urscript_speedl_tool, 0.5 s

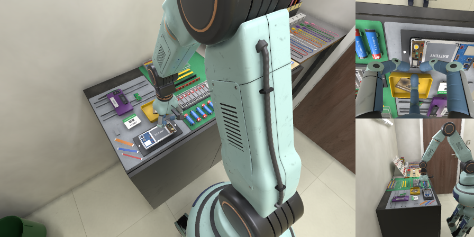R -46 603 412, 0 100 -1, -99 0 -15, 23, tips 0 -20 133, 17 10 133, -17 9 132. Camera 643, 0 82 57, 100 0 0

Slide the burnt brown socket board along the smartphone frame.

speedl(in_tool([0.011, -0.003, 0.016, 0.02, 0.00, 0.10]), a=5)
rq_move(213)
set_thumb([0.000, 0.000, 0.000])
set_index([0.000, 0.000, 0.000])
set_middle([0.000, 0.000, 0.000])
